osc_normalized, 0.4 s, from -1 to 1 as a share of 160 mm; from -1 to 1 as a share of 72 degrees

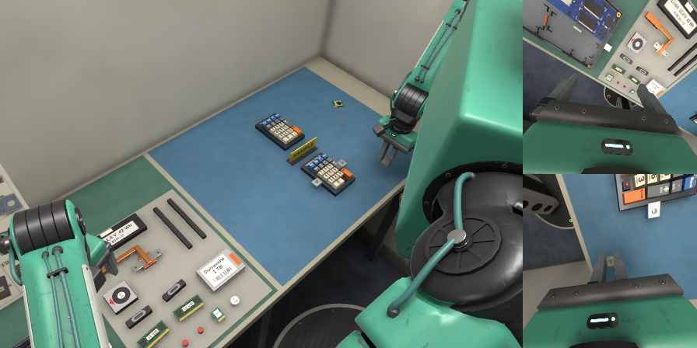R 154 -427 73, 4 8 -100, 91 -42 0, 14. L 560 309 257, 0 0 -100, 0 -100 0, 110. Base. Camera 214 486 943, 21 -62 -76, -92 -39 6

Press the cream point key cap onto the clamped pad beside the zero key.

[0.242, 0.243, -0.006, -0.002, -0.003, 0.551, 1.00, 0.000, 0.000, 0.000, 0.000, 0.000, 0.000, -1.00, 0.000, 0.000, -0.001]
